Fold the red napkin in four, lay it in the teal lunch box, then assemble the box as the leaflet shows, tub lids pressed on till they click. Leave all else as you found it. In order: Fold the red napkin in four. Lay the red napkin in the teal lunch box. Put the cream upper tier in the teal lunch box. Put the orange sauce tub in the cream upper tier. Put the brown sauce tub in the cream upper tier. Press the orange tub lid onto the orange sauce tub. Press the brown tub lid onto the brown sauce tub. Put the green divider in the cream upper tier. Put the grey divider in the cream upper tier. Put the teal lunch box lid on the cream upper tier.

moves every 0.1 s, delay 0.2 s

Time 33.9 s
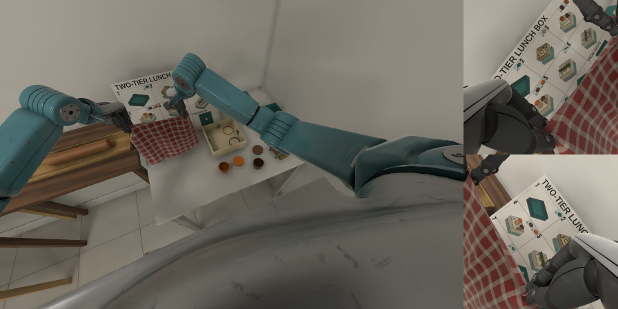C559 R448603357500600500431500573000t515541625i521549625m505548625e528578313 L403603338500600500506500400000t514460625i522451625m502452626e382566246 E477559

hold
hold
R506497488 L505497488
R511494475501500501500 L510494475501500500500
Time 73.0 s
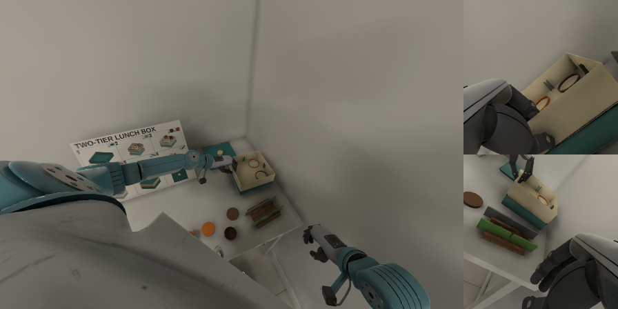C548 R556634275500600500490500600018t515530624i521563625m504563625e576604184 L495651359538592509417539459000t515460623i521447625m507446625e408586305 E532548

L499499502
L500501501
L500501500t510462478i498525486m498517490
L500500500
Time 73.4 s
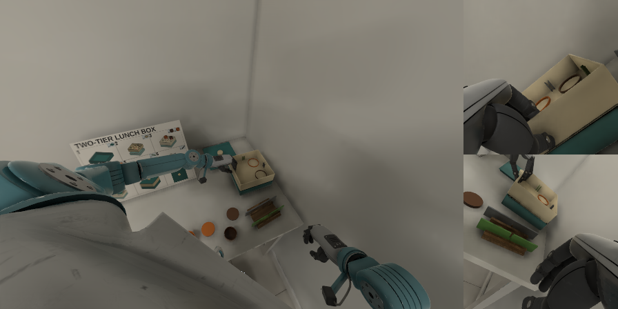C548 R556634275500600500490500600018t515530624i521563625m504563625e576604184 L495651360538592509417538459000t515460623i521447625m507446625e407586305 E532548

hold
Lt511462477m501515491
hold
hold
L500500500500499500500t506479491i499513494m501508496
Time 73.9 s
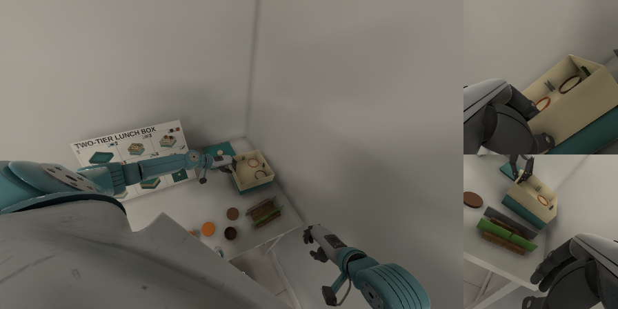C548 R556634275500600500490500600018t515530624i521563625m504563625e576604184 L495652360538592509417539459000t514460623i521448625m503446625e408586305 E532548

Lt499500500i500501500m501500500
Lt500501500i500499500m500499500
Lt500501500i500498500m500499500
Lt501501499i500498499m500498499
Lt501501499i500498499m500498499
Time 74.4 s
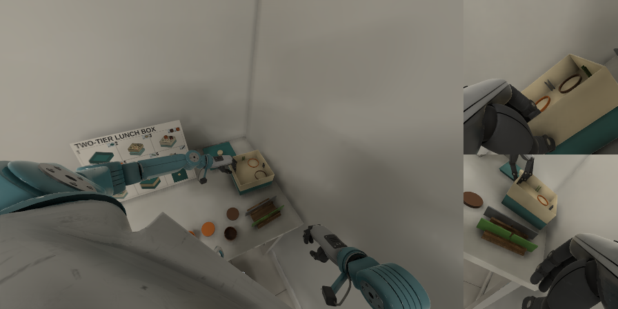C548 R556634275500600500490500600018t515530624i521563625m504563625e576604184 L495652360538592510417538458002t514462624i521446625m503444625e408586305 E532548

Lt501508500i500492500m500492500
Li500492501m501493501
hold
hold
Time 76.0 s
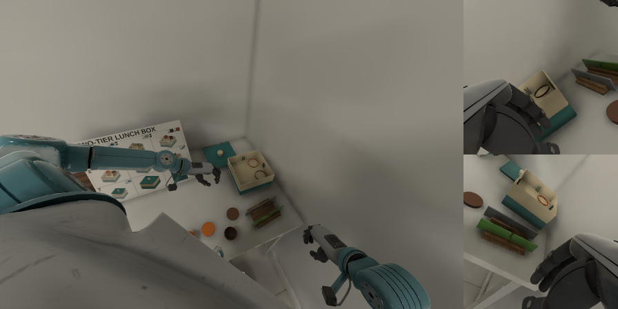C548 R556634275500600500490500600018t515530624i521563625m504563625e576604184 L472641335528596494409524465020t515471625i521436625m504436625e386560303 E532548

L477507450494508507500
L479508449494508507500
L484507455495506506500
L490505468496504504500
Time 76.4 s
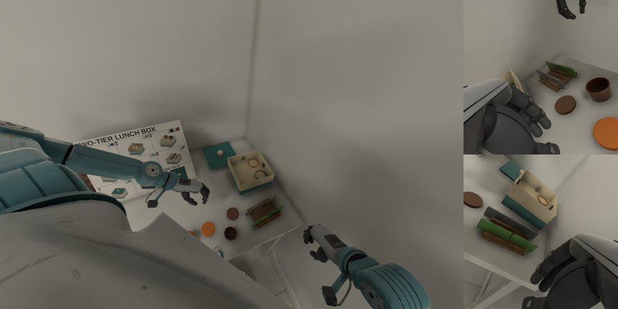C548 R556634275500600500490500600018t515530624i521563625m504563625e576604184 L461644314517597484404512473020t515471625i521436625m504436625e382550302 E532548

L494504477497503503500
L495505479497503503500
L495505480498503503500
L496509479499502503500
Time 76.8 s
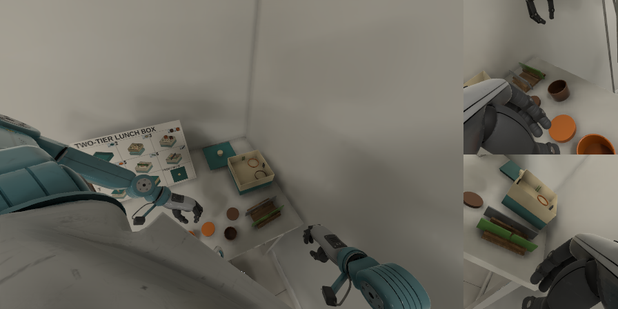C548 R556634275500600500490500600018t515530624i521563625m504563625e576604184 L456646298510597477402505480020t515471625i521436625m504436625e381547302 E532548

Re500499500 L497515478
L498514484500500502500
L499507492
hold
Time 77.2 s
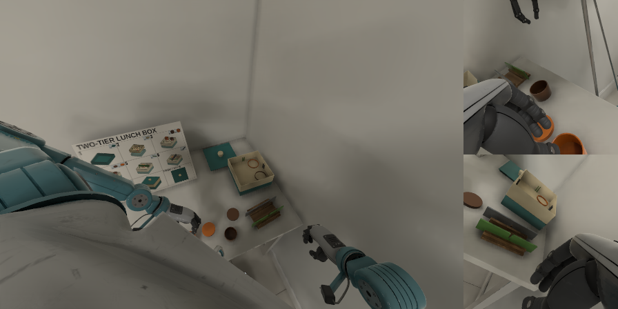C548 R556635276500600500490500600018t515530624i521563625m504563625e576604184 L454652290506597475402502483020t515471625i521436625m504436625e381552300 E532548

hold
hold
Li499499500
Lt500506501i499491502m500504497
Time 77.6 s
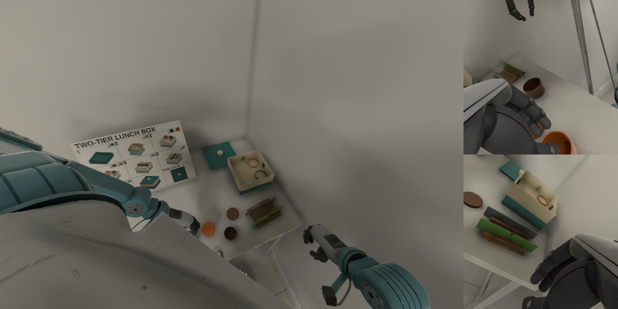C548 R556634276500600500490500600018t515530624i521563625m504563625e576604184 L454652288505597475402501482020t515471625i521436625m504436625e380552299 E532548

Lt500520502i498477503m501517482
Lt500533500i496467500m502522463
Lt500534497i495469496m502513458
Lm501502471
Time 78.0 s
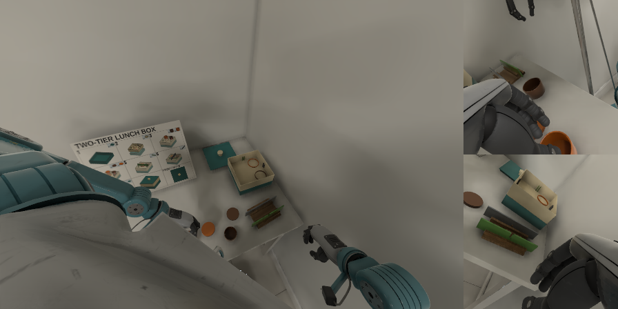C548 R556634276500600500490500600018t515530624i521563625m504563625e576604184 L454652288505597475402501482029t515478626i520425628m504443619e380552299 E532548

Lm500499486
Lm500500495
hold
L500501500t501493501i500504501
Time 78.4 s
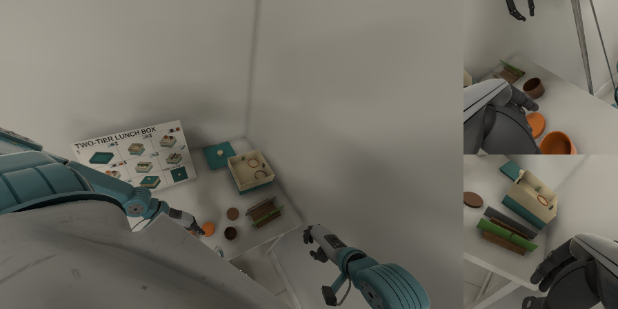C548 R556634276500600500490500600018t515530624i521563625m504563625e576604184 L454652288505597475402501482070t515511623i515395624m506456577e380552299 E532548

L500505500t501487501i500509501
L500508500t500486501i500511501
L500508500t500488500i500513500
L500508500i500509501
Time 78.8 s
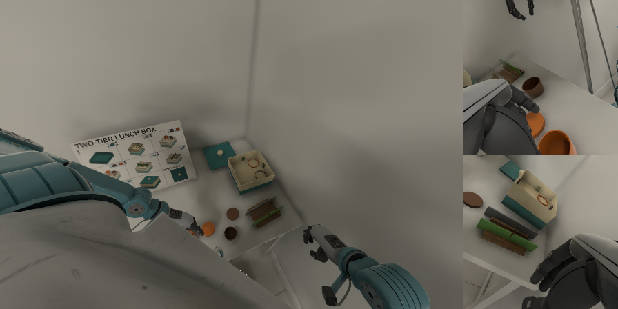C548 R556634276500600500490500600018t515530624i521563625m504563625e576604184 L454653288505597475402501482058t516502625i515402625m506456575e380553299 E532548

L500508500t500486500i500515501m500500498
L500509500t500496500i500503500m500500499e504505504
L500510500i500502500e505506505
L500509501m500500501e504506503
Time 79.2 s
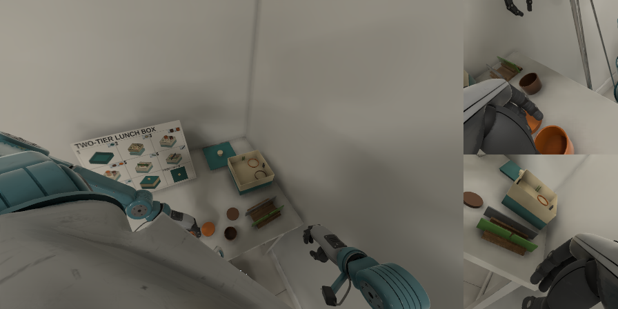C548 R556634276500600500490500600018t515530624i521563625m504563625e576604184 L454657288505597475402501482036t515488625i515417626m506456574e381556298 E532548

Le502504501
hold
hold
hold
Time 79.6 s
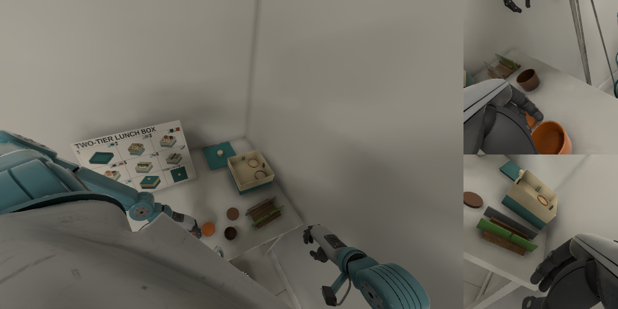C548 R556634275500600500490500600018t515530624i521563625m504563625e576604184 L454660288505597475402501482038t515490625i515416626m506456574e383558300 E532548

hold
hold
L499501500
hold
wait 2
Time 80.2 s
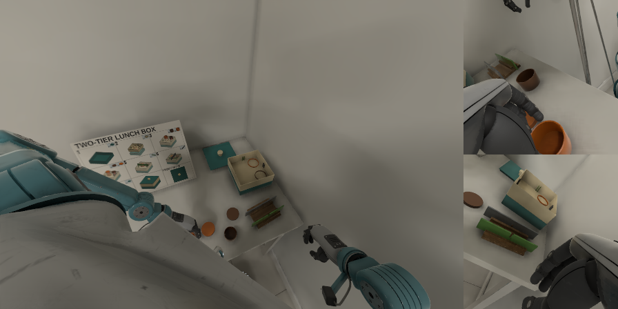C548 R556634275500600500490500600018t515530624i521563625m504563625e576604184 L454660288505597475402501483038t515490624i515416626m506456574e383558300 E532548

Lt500496500i500502500
Lt500495500i500508500
Li500509499
Lt500496500i500504499
Lt500496500i500503500
Lt501490499i501511499m500500499
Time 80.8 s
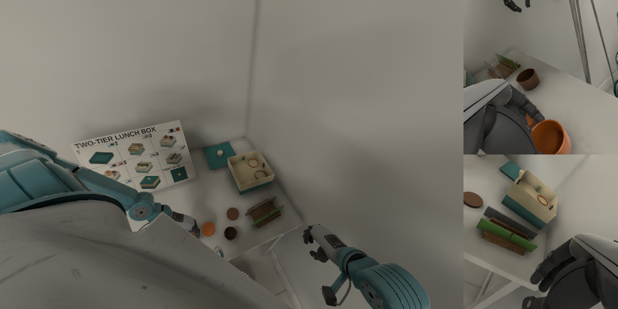C548 R556634275500600500490500600018t515530624i521563625m504563625e576604184 L453660288505597475402501482031t515486625i515423626m506456574e383558300 E532548

Lt502475495i503528493m500500497
Lt503461488i505540485
L501496501t503465489i505535487m500500497
L505482506t502469492i503531490m500500497
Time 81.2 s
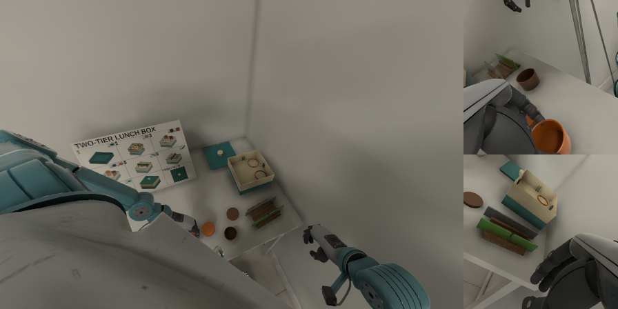C548 R556634275500600500490500600018t515530624i521563625m504563625e576604184 L453660288505597475402501482028t516484625i516426626m506456573e383558300 E532548

L510469514500497500500t503475494i497526492m500500497
L519465525500492500500t507478495i492524492m500500497
L527467533500487500500t507481496i500520495m500500497e497493498
L531471539500485500500t504486498i502514498m500500497e499505496
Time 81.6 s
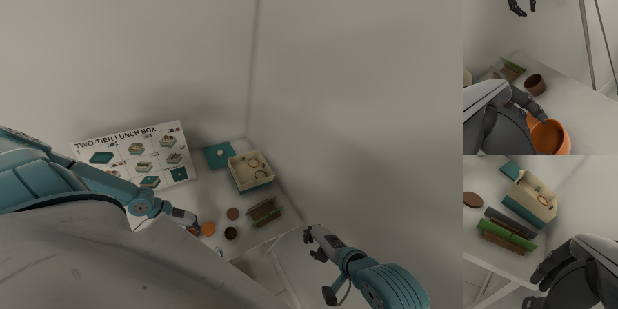C548 R556634275500600500490500600018t515530624i521563625m504563625e577604184 L455653291505597475402501481027t512483624i517426626m506456569e382553300 E532548

L532476541500485499500t501489499i502510499m500500497
L533479543500485499500t499492499i501507499m500500497
L534481544500485500500t498494499i500506499m500499498
L534484544500485500500t498495499i500505499m500499500
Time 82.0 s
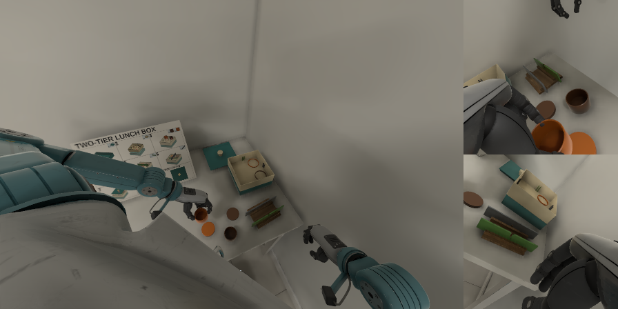C548 R556634276500600500490500600018t515530624i521563625m504563625e576604184 L468641306510597476407500462028t518484624i515426626m506456566e381554300 E532548

L535486544501485500500t499493499i500507499m500500502
L535489544501485500500t500489499i501511498m500500501
L535491544501485500500t501484498i502516497
L535493545501485499500t501483498m500499498
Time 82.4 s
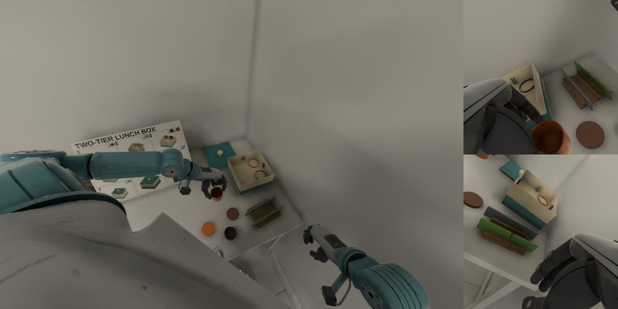C548 R556634276500600500490500600018t515530624i521563625m504563625e576604184 L482634325515597479418500443029t516485624i514426626m506456565e388570299 E532548

L535495545501485499500t500485498
L535498545500485500500t500486498i502514497
L536501544500485500500t500488499i502512498
L536504545501485500500t500489499i502511498
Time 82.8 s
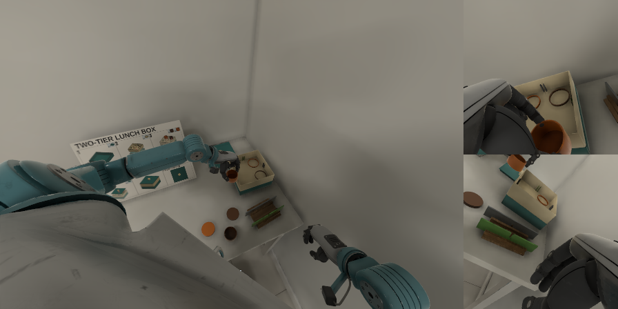C548 R556634276500600500490500600018t515530624i521563625m504563625e576604184 L497631344520596483432501427029t516484624i514426625m506455564e405585303 E532548

L535507544502485500500
L533509543501486500500t500489498
L530512539501488500500t500488498
L523516530t501487498i501512498
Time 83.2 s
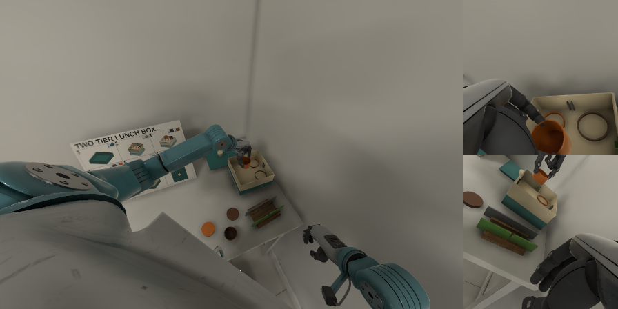C548 R556634276500600500490500600018t515530624i521563625m504563625e576604184 L512632363523596487449500414029t516485625i515426625m506455563e426592310 E532548

L515518520t501486498i501514497
L507511510t501485498
Lm500500499
L499501501t501486498
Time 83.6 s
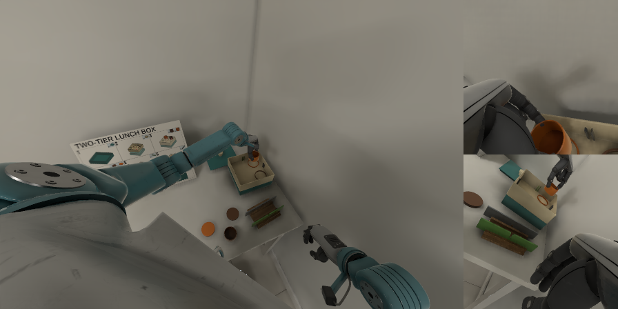C548 R556634276500600500490500600018t515530624i521563625m504563625e576604184 L522638376524596489459500409029t515485624i515426625m506455563e443591313 E532548

hold
hold
L499505500
L500512501
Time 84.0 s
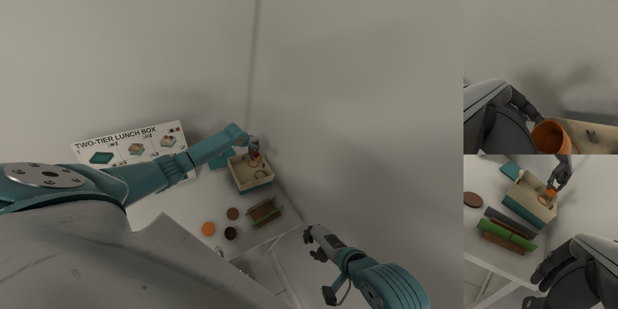C548 R556634276500600500490500600018t515530624i521563625m504563625e576604184 L523639376524596490459501409029t515485624i515426625m506455562e444591313 E532548

L500518501
L501520500
L500518499
L500514500
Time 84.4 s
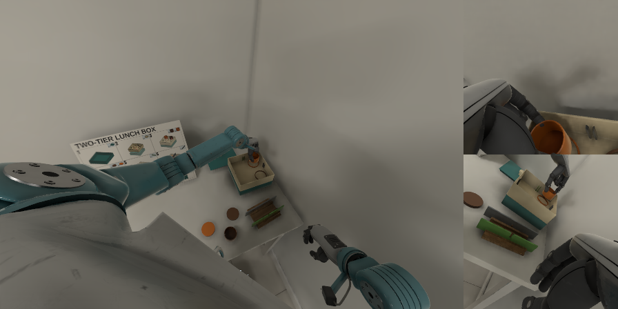C548 R556634276500600500490500600018t515530624i521563625m504563625e576604184 L523643377524596490459501409029t516485624i515426625m506455562e445592313 E532548

L500508500
L500503500
hold
hold
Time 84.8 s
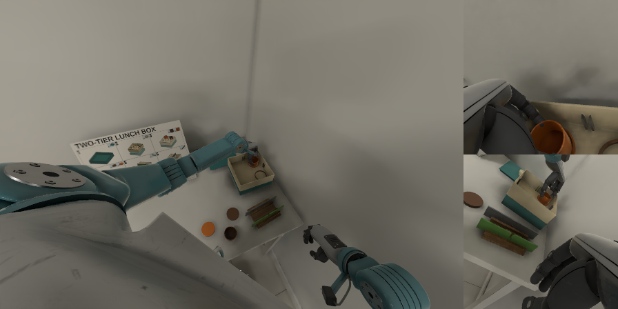C548 R556634275500600500490500600018t515530624i521563625m504563625e576604184 L523649377524596490458501409029t516485624i515426625m506455562e447593312 E532548

Lt500491499i501509499
Lt500498500i500502500
Lt500501500i500499500
Lt500502500i500499500
Lt500502500i500498500
Lt500502500i500498500
Lt500505500i500493500m500501503
Lt500503500m500501506
Lt500501500
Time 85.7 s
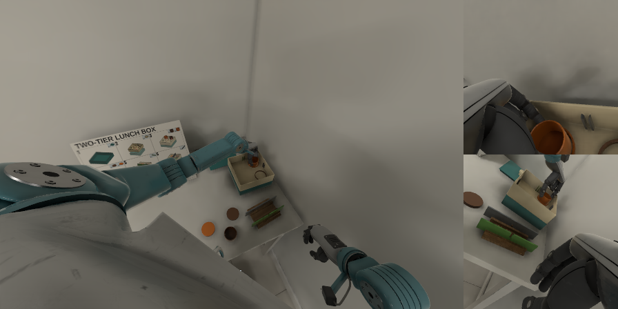C548 R556634276500600500490500600018t515530624i521563625m504563625e576604184 L523649377524596490459501409033t515488624i515423626m506455562e447593312 E532548

Lm500500506
L500495500t500499500m500500506
L500479500i501499500
L498466495500501501500m500500503
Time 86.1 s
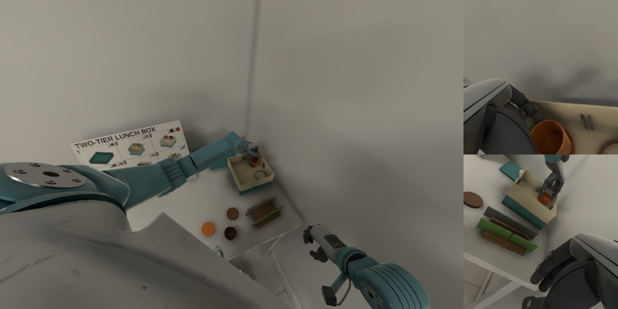C548 R556634276500600500490500600018t515530624i521563625m504563625e576604184 L523649377524596490458501409038t515490624i515418626m506456569e447593312 E532548

L493468482501507502500
L490477469501513502500e469498500
L488485464501517502500
L488490463501518503500
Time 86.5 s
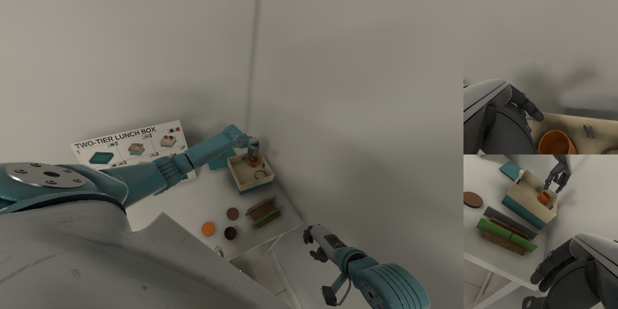C548 R556634276500600500490500600018t515530624i521563625m504563625e576604184 L522638374523597490455501411038t515489624i516417626m506456574e441592312 E532548

L488493463501519503500
L488494463501520503500
L488496463501520502500
L488498464502520502500
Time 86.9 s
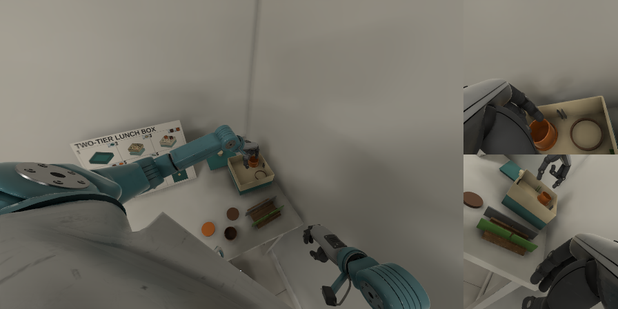C548 R556634276500600500490500600018t515530624i521563625m504563625e576604184 L516633358516598488435501424038t515489624i516417626m506456574e429591311 E532548

L488500463502520502500
L488501463502519502500
L488502463502519501500
L488504463502519501500
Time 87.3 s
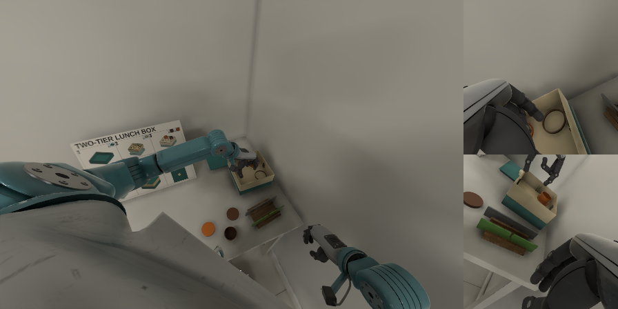C548 R556634276500600500490500600018t515530624i521563625m504563625e576604184 L511632343509599488416501446038t515489624i516417626m506456574e419588310 E532548

L489505464502519501500
L488507464503519501500
L488509464503519501500
L488510464503519501500
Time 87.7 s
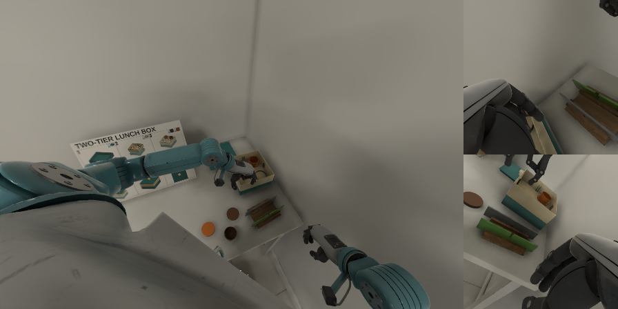C548 R556634276500600500490500600018t515530624i521563625m504563625e577604184 L506633328504599490404501471038t515489624i516417626m506456574e411585308 E532548

L488511465503519501500
L488513465502519500500
L489515465502519500500
L489517467503519500500
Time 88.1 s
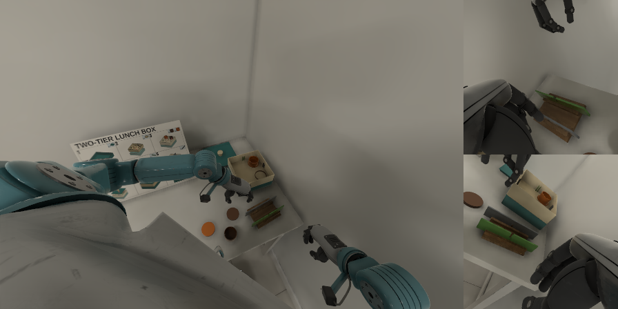C548 R556634276500600500490500600018t515530624i521563625m504563625e576604184 L501637313501600494400501498038t515489624i516417626m506456574e406583306 E532548

L489519468503519499500
L490521471502516499500
L492524477501509500500
L495522484500504500500
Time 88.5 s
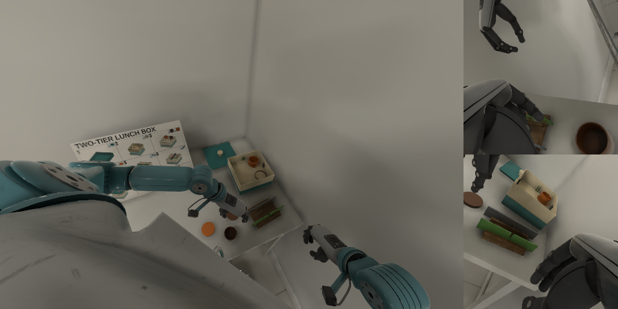C548 R556634276500600500490500600018t515530624i521563625m504563625e576604184 L496644299501600499403501526038t515489624i516417626m506456574e403583304 E532548

L497513492500501500500
L499504497
hold
hold
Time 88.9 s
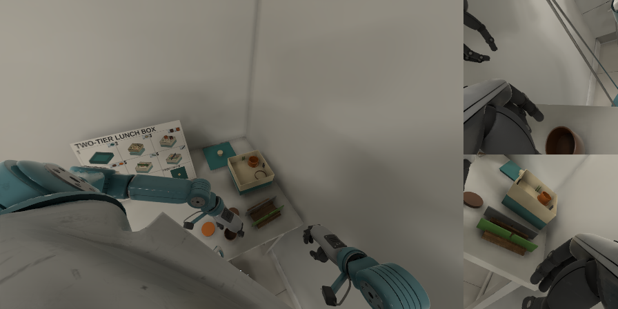C548 R556634276500600500490500600018t515530624i521563625m504563625e576604184 L494652292501600499406501535038t515489624i516417626m506456574e403585301 E532548

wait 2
L500509501t500501500i500499500
L500518500
L500519500
L500514500
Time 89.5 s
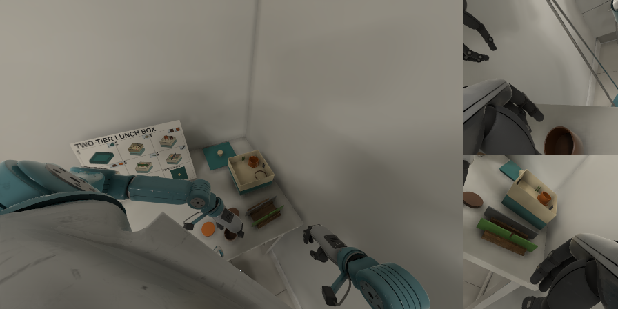C548 R556634276500600500490500600018t515530624i521563625m504563625e576604184 L494654292501600499406501534038t515489624i516417626m506456574e403586301 E532548

L500508500
L500503500
hold
hold
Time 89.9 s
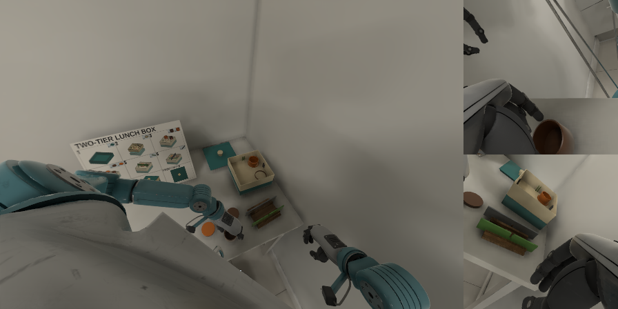C548 R556634276500600500490500600018t515530624i521563625m504563625e576604184 L494660291501600499406501534039t515490624i516416626m506456574e404588300 E532548

Lt500495500i500505500
Li500509500
Li500504500
Lt500496500i500505500
hold
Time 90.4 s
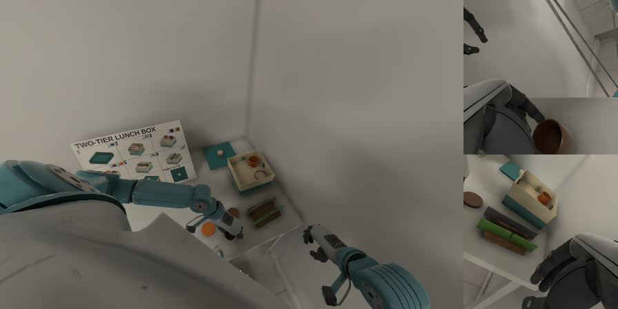C548 R556634276500600500490500600018t515530624i521563625m504563625e576604184 L494660291501600499406501534032t515486624i516422626m506456574e404588300 E532548

Lt500496500
Lt501486498i501515497m500500499
Lt502470492i503530491m500500497
L501493502500499500500t503463489i504536487
L504479507500497500500t502469491i504531490m500500497
L509472515500492500500t502472493i505529492m500500497
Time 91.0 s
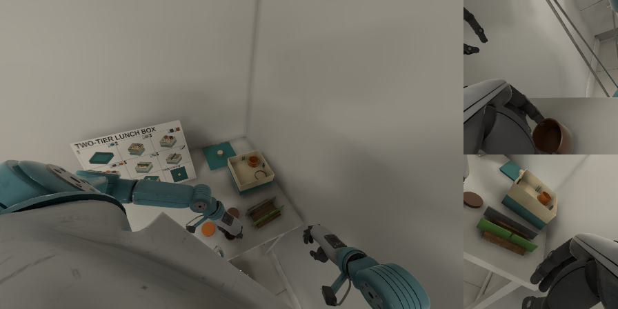C548 R556634276500600500490500600018t515530624i521563625m504563625e576604184 L494660291501600499406501534027t515483624i515425625m506456573e404588300 E532548

L513475522500486500500t501479496i504523495m500500497
L515481526500482500500t500485497i502517497m500500497
L516483529500481500500t500489498i502513498m500500497
L517484529500480500500t500492499i502510499m500500497
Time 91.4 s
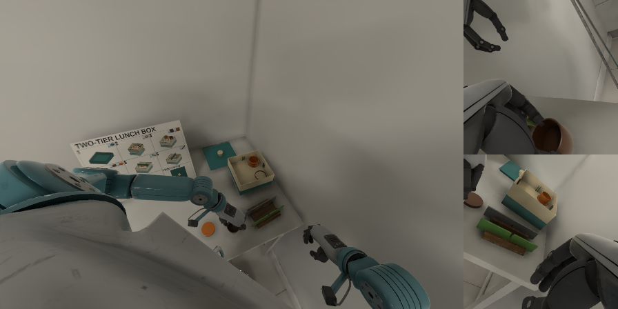C548 R556634276500600500490500600018t515530624i521563625m504563625e576604184 L497650297501600500403501523027t515483624i515425625m506456569e404586301 E532548

L517485530500480500500t499494499i501508499m500500497
L517485529501480500500t500492499i501509499m500499498
L517485530501480500500t500489499i501511498m500499498
L516485529500480500500t501487498i501513497
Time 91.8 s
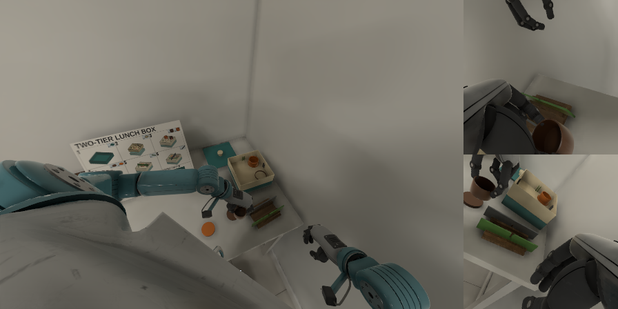C548 R556634276500600500490500600018t515530624i521563625m504563625e576604184 L504644309501600499400501495028t515484624i515425626m506456565e408590301 E532548

L516486529500480500500t501486498i501514497
L517485530501480500500t501484497i501515497
L517486530501480500500t501482497i502516497
L517486529501481500500
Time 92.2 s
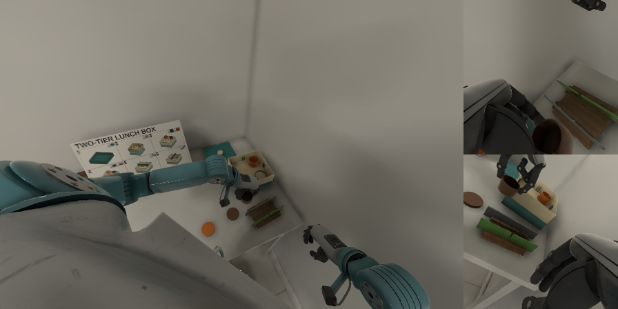C548 R556634276500600500490500600018t515530624i521563625m504563625e576604184 L511638322501600499406500466029t515484624i515426625m506455563e417594301 E532548

L517487530500481500500t501483497
L517487530500480500500t501484498
L518488530501480500500
L518491530501480500500
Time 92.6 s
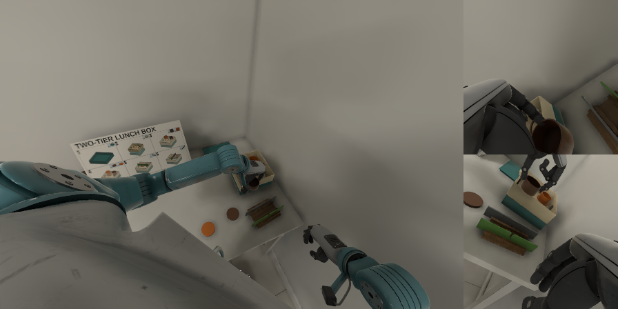C548 R556634276500600500490500600018t515530624i521563625m504563625e576604184 L518632335501600500419500441028t514484624i515426625m506455563e429597303 E532548

L518494531501480500500i501515497
L517501530501481500500t501485498i501514498
L515511527501481500500t501486498i501513498
L511522520500485500500t501487498
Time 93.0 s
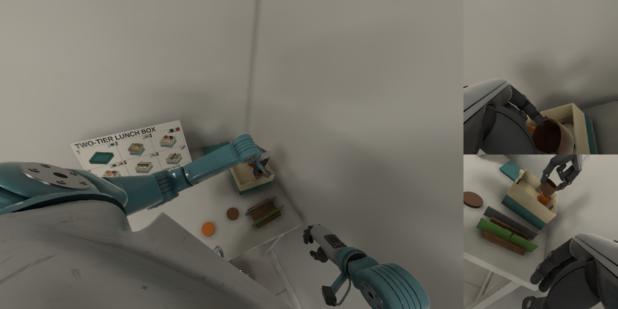C548 R556634276500600500490500600018t515530624i521563625m504563625e576604184 L525628347501600500440500420028t514484624i515426625m506455563e443598305 E532548

L507528512500492500500t501489498i501512498
L502524505501497500500t501490499i501510499
L500513500t501491499i501509499
hold
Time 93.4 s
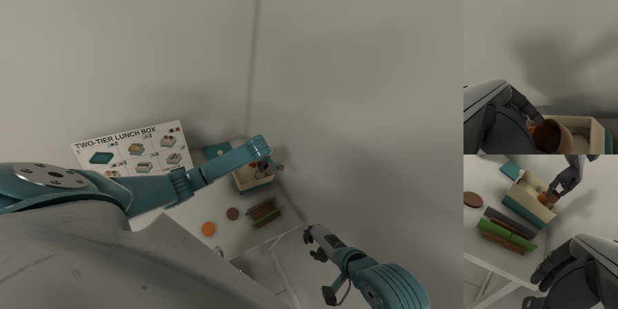C548 R556634276500600500490500600018t515530624i521563625m504563625e576604184 L530635356500600500458500409028t515484624i515425626m506455563e453598304 E532548

hold
Lt500492499
L500501501i501508498
L501507501i501508499
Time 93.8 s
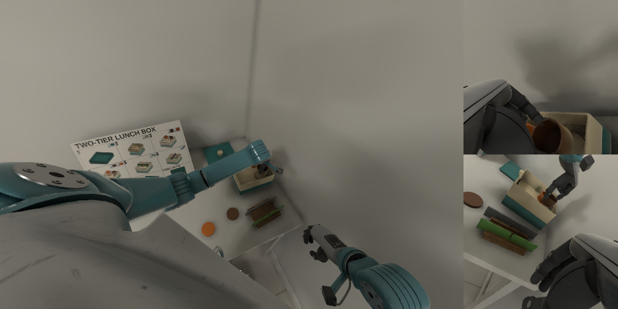C548 R556634276500600500490500600018t515530624i521563625m504563625e576604184 L530639356500600501458501409029t515484624i515425626m506455563e454599303 E532548

L501513500m500500501
L500518499t501488498i502512498
L500519500t501484498i502516497
L500517500t501485498m500500499
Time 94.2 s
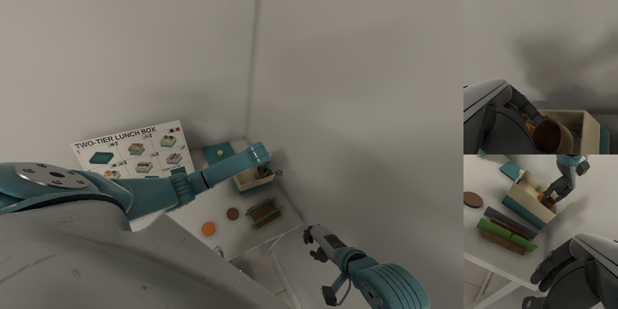C548 R556634276500600500490500600018t515530624i521563625m504563625e576604184 L530642357500600501458501409029t515484624i515425626m506455563e454599302 E532548

L500512500
L500506499t501486498i501515497
Lt501487498i501514497
Lt501488498i501513498
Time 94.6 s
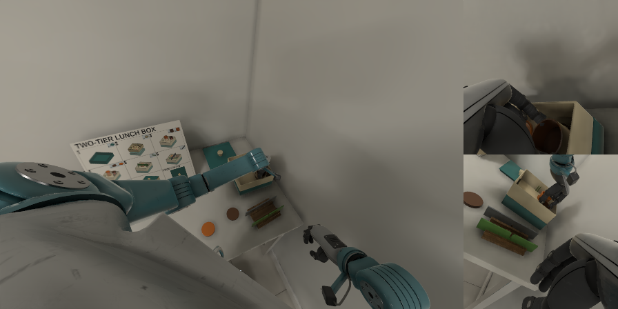C548 R556634275500600500490500600018t515530624i521563625m504563625e576604184 L530648357500600501458501409028t515484624i515425626m506455563e454600301 E532548

L500500500i502512498
hold
Lt500494499i500506499
Lt500501500i499500500
Li499499500
